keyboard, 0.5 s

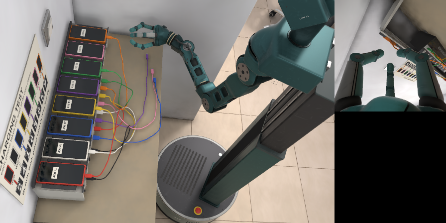R 33 1086 955, -99 3 -12, 12 13 -98, 36, tips 0 -26 152, 23 13 152, -22 13 152. Base. Camera 1228, 15 87 47, 99 -17 0

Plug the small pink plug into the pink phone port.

> d39 f8 s14 i18 e20 l6
